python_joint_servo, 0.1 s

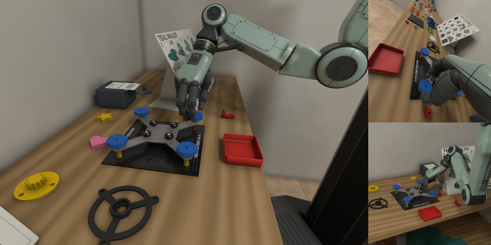R joints 36 6 105 36 -103 -72, 483 -143 74, -1 -2 -100, 68 73 -3, 48, tips 21 22 149, 31 89 150, 9 89 150, -13 51 68. Torso joints 664. Camera 611 375 317, -16 -86 -48, -99 17 2
arm.servo_j([0.620, 0.110, 1.833, 0.629, -1.795, -1.251])
arm.gripper.move(0.048)
arm.move_thumb(0.021, 0.022, 0.149)
arm.move_index(0.031, 0.089, 0.150)
arm.move_middle(0.009, 0.089, 0.150)
arm.move_ring(-0.013, 0.051, 0.068)
torso.move(0.664)

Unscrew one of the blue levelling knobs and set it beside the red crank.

arm.servo_j([0.552, 0.008, 2.000, 0.433, -1.642, -0.941])
arm.gripper.move(0.052)
arm.move_thumb(0.019, 0.021, 0.149)
arm.move_index(0.031, 0.093, 0.150)
arm.move_middle(0.009, 0.091, 0.150)
arm.move_ring(-0.014, 0.050, 0.074)
